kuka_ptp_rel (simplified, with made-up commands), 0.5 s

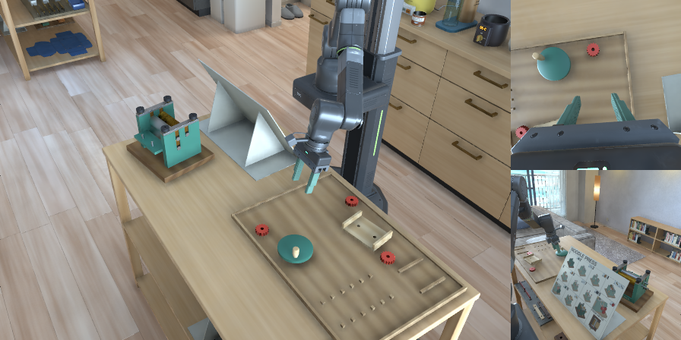R joints -53 55 68 -16 49 65, 540 447 141, 26 -1 -96, -4 -100 0, 57. Torso joints 491. Base. Camera 1239 1306 1073, -41 -66 -63, -85 53 0

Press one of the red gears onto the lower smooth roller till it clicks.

PTP_REL {A1 -9.35, A2 5.60, A3 -5.39, A4 0.78, A5 -8.70, A6 -24.23}
